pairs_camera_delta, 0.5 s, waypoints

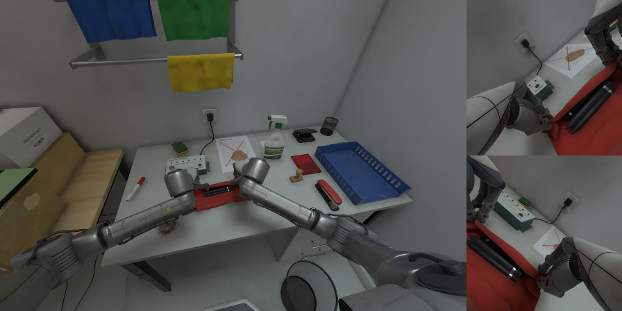R 25 116 808, -3 67 74, -33 -70 63, 0, tips 17 41 134, 27 52 135, 3 50 135, -11 50 131. L -170 142 779, 0 67 74, 7 74 -67, 0, tips 17 -42 136, 25 -56 136, 9 -54 136, -11 -52 132. Base. Head -11 43. Camera 1413, 0 -73 -68

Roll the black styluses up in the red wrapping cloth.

R: position x=+2 y=+11 z=-7 rotation rx=+1.2 ry=-0.5 rz=+0.5 thumb thumb_x=+3 thumb_y=+29 thumb_z=-13 index index_x=-7 index_y=-16 index_z=-7 middle middle_x=+2 middle_y=-7 middle_z=-4 ring ring_x=+0 ring_y=+1 ring_z=+1 | L: position x=+2 y=+11 z=-7 rotation rx=+1.9 ry=+0.0 rz=+0.0 thumb thumb_x=+5 thumb_y=-36 thumb_z=-17 index index_x=-4 index_y=+20 index_z=-9 middle middle_x=-3 middle_y=+10 middle_z=-6 ring ring_x=+0 ring_y=-1 ring_z=+0 | base forward=+0 left=+0 turn_left=+0.0
